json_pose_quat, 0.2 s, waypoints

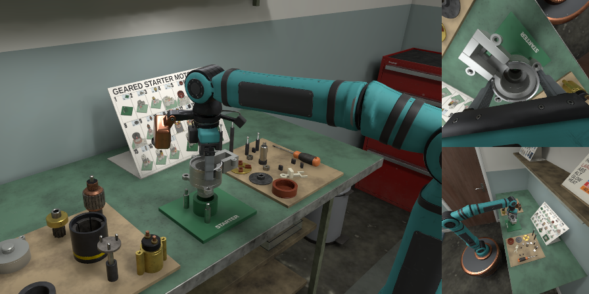R 572 12 149, -1 0 -100, -74 67 0, 86. Base. Camera 8 739 654, 52 -73 -44, -80 -59 4
{"arm": {"position": [0.572, 0.012, 0.149], "rotation": [0.004, 0.405, -0.914, 0.000], "gripper": 0.086}, "base": [0.000, 0.000, 0.000]}

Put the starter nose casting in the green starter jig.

{"arm": {"position": [0.572, 0.012, 0.141], "rotation": [0.006, 0.406, -0.914, 0.002], "gripper": 0.073}}
